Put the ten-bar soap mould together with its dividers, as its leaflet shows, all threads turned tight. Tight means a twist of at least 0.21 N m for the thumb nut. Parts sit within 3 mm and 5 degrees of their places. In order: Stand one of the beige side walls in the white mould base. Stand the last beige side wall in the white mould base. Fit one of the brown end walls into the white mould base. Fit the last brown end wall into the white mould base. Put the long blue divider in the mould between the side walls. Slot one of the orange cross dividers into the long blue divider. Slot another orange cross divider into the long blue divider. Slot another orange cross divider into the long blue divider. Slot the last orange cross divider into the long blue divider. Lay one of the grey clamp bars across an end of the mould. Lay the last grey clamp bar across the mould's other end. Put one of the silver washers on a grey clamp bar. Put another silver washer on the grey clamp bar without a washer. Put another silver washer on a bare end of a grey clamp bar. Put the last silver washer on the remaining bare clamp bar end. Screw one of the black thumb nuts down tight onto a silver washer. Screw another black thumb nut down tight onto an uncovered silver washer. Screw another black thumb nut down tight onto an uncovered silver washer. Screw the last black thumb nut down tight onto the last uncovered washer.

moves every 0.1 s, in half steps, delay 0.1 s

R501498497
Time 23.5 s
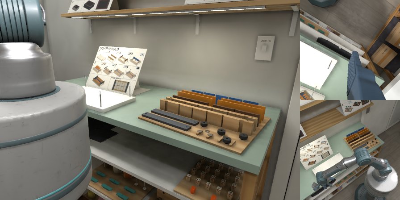C517 R340521508500600500407500536090e385413436

R501500497
R501510497e499516503
R503524497e499530503
R502540495e499544503
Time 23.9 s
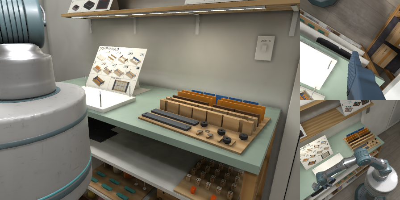C517 R340524508500600500407500536090e385415437

R501548497e498550505
R501552497e496552506
R501548497e498550505
R501544497e497548503
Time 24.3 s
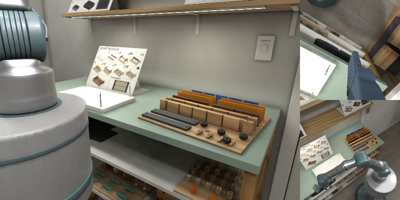C517 R340534508500600500407500536090e385425437

R501540497e499546503
R501538497e499544503
R501538497e499544503
R501538497e499544503
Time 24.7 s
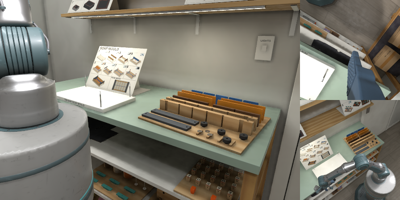C517 R340543508500600500407500536090e385434437

R501538497e499544503
R501536497e498544501
R500538496e499546503
R500540496e499546503
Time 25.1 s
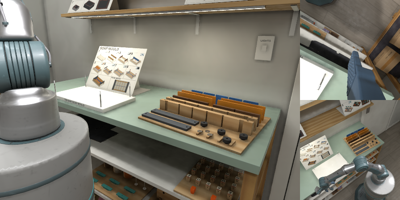C517 R340551508500600500407500536090e385442437

R501538497e499544503
R501528497e500542500
R501514497e502530499
hold
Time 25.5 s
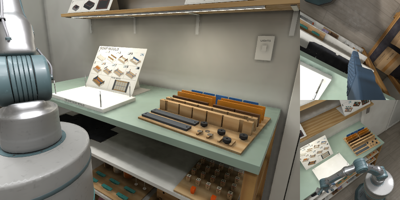C517 R340558508500600500407500536090e385450436

hold
hold
hold
hold
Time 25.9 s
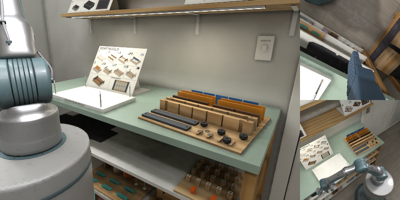C517 R340558508500600500407500536090e385450436

hold
R503496497e500508500
Re503516497
Re504524494
Re504528494
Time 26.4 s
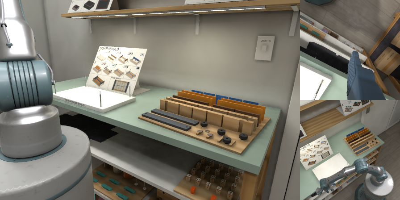C517 R340558508500600500407500536090e385451436

Re504530494
Re504534494
Re504534494
R501498497e504532494
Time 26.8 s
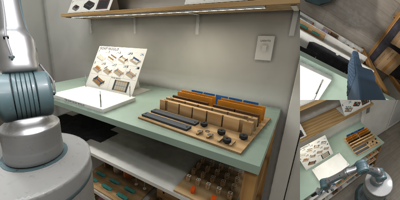C517 R340558508500600500407500536090e387456434

Re503528497
Re502522499
hold
hold
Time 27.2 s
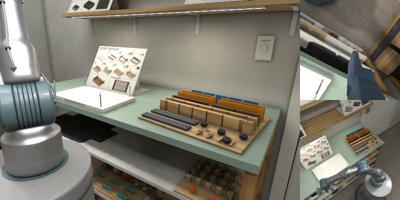C517 R340558508500600500407500536090e388462432

hold
R501500497
hold
hold
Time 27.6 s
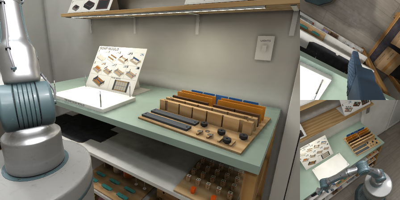C517 R340558508500600500407500536090e388462432

B503499500
B513497500
R502498499 B529494500
B541491500
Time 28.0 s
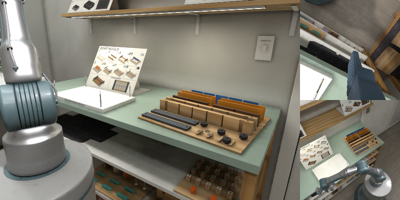C517 R341558510500600500407500536090e389462434

B545490500
B539491500
B526494500
hold
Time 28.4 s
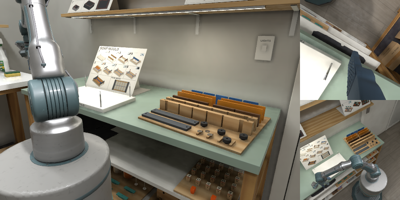C517 R352558526500600500407500536090e399462450

hold
hold
hold
hold
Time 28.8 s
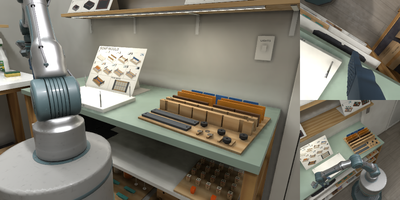C517 R352558526500600500407500536090e400462450

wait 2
E501499
E516488
E545467
E580442
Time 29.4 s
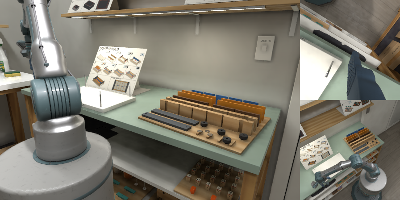C517 R352558526500600500407500536090e400462450

E605423
E613417
E598428
E566451
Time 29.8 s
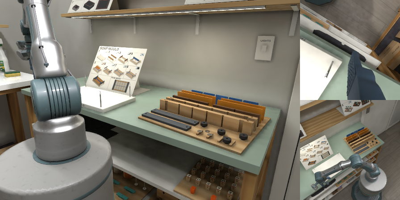C517 R352558526500600500407500536090e400462450

hold
hold
hold
hold
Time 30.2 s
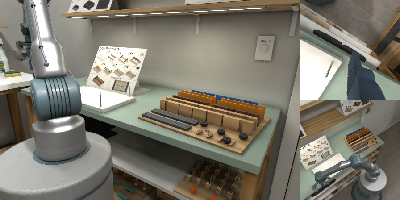C517 R352558526500600500407500536090e400462450

hold
hold
R522498490500506500500
R547498482500512500495
R579496471500520500500
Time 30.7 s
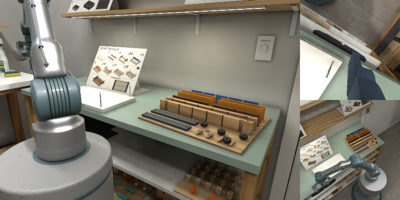C517 R354558525500600500407500538090e402460448

R598496465500526500491
R611496459500530500500
R616496458500532500496
R617496457502532499500
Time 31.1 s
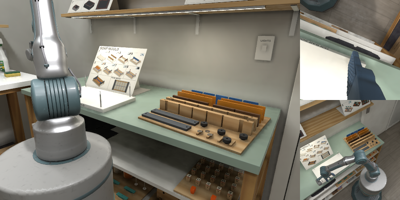C517 R371558519499600500415499552081e410454442

R619498457501532497497
R618498456499532498500
R618498458499532498496
R619498458499532499500
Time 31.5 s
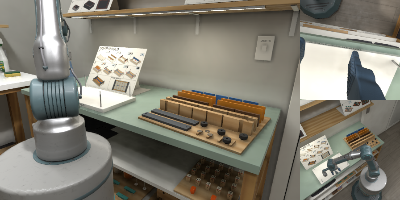C517 R395558511499600501429499570074e421448431

R618498459500532497496
R619498457500532497500
R619496457500532497496
R619496457499532497500
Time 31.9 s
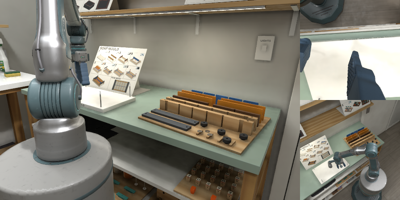C517 R422558502499600501449499586063e430445419

R619498459499532497497
R617500459499532497500
R619498458499532497496
R618498459499532497500
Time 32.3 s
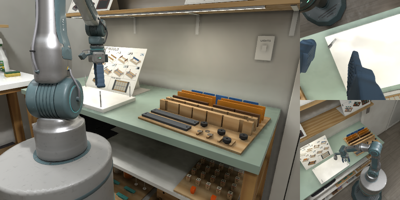C517 R446559494498600501470499595056e433444413

R618498459499532496496
R618498459499532496500
R618498459498532498497
R619498458498532498500
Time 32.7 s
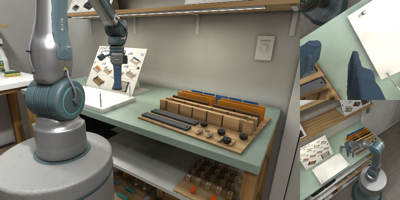C517 R467559487499600501489499599051e436444412

R618498458498532496496
R618498459498532496500
R618498460498532496496
R620498461498532498500
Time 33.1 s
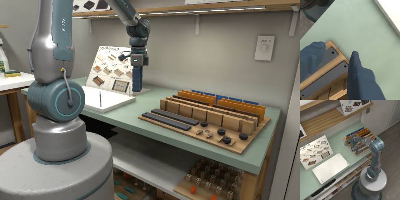C517 R490559479499600501512499599044e441445414

R619498460500532498496
R620498459499532496500
R619498458499532496497
R619498458499532496500
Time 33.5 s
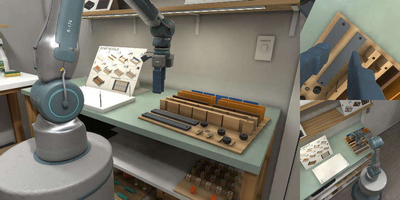C517 R514559471499600501534500594036e452447417

R618500460499530498496
R617500461499530498500
R614502462498530497500
R595520467498526497500
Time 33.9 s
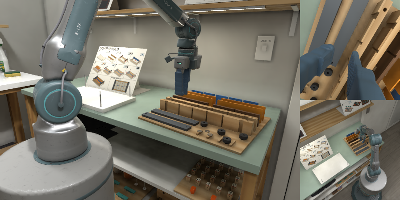C517 R541559461499600501556500583029e469453420

R570538474498520497500
R537542486
R513532497500504497497
R500516500
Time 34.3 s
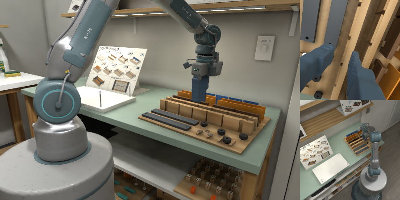C517 R554565457499600500566500575029e477457422

R497504500
hold
hold
hold
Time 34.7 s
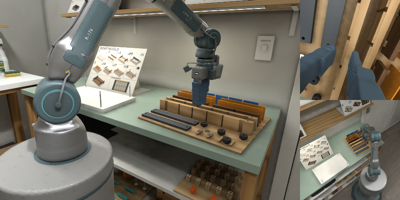C517 R554568457500600500566500575026e478457422

hold
hold
hold
R496496498
R496494498
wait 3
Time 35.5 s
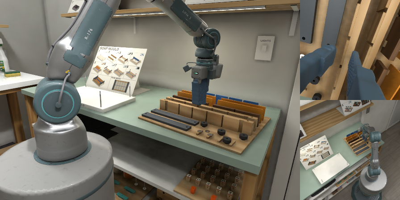C517 R554567457500600500566500575026e478457422

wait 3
R504514502
R510532505500498500500
R510546505
R501544502
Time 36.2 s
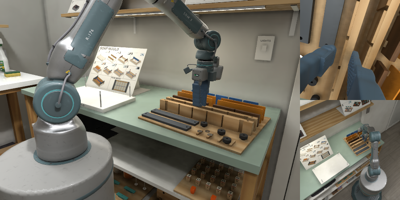C517 R555572458500600500566500576026e481460424

R496536498
R496526498500500497474
R499512498
hold
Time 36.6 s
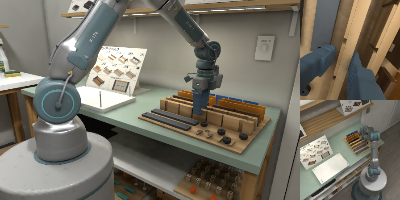C517 R555579458500600500565500576026e483461424

R499498498500500500500
R499496498
R499478498
R499456498
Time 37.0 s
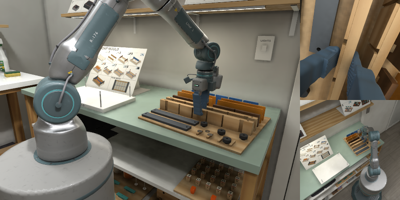C517 R555579458500600500565500576019e483461424

R497426500
R494412502
R479420516
R459442533
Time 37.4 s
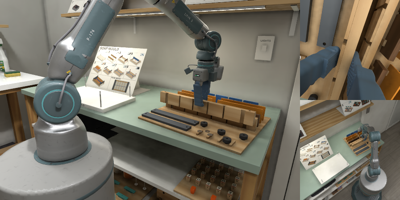C517 R555567458501600500565499576019e479458422

R434462555
R416472568500498500500
R406476574
R405476574
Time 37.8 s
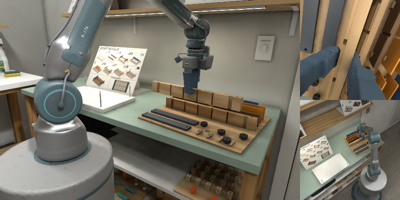C517 R544559468501600500565499576019e469454424

R406476575501498502500
R406478575
R405482576501498502500
R403488577501498502500
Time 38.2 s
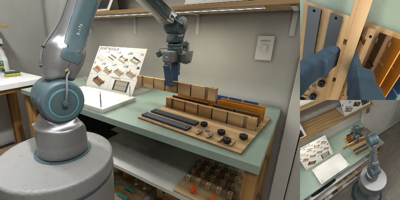C517 R522555485501600500565499576019e458450427

R403494577
R402496577501498502500
R404496578
R403496578501498502500
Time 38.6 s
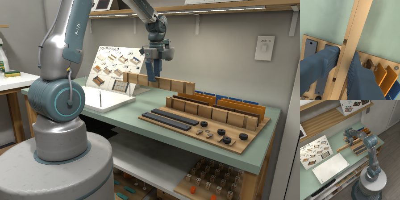C517 R503554501501600500564499577019e451450431

R405498576501496502500
R406498578
R405498577
R405496579
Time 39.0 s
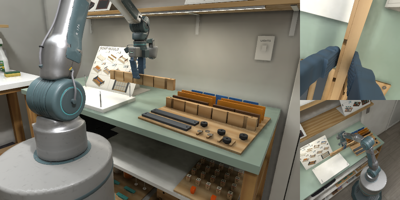C517 R484554517501600500562499578019e447452438

R403496578501498502500
R405498576
R406498578
R406498577500498500500
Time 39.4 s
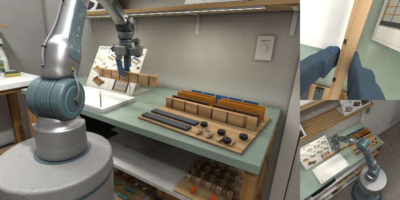C517 R464554533501600500562499579019e442456448

R406498577
R407498576501498502500
R416496571
R428498561501498502500
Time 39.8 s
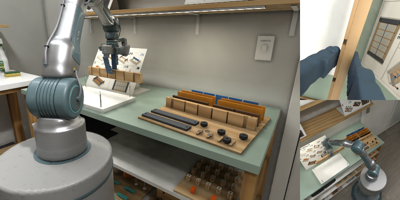C517 R445554549501600499561500579019e435462459

R451502541
R473508521
R492504506
hold
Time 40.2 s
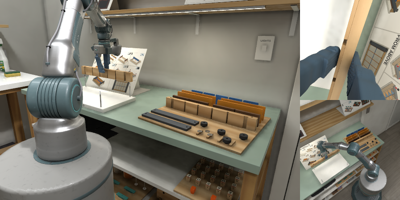C517 R436555556501600500560500580019e433466465

hold
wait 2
R502496496
R504496495
hold
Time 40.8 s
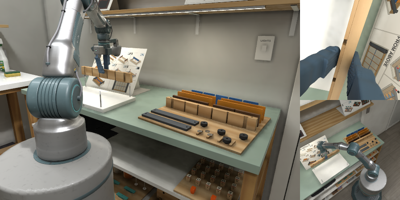C517 R436556556501600500560500580019e433466465

hold
hold
R503496498500496500500
R503498498501494502500
hold
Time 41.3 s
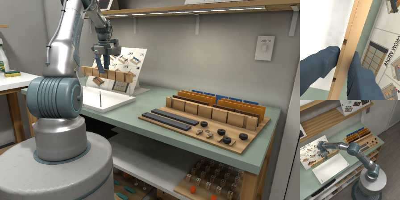C517 R436556556501600500560500580019e433466465

R502498496500498500500
R500502497
R500508497
hold
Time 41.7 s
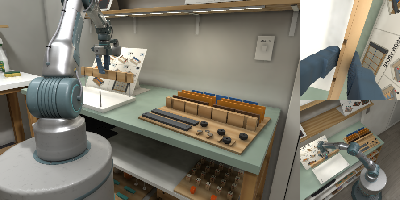C517 R437556556501600500558500582019e433466465

hold
hold
hold
R500514497
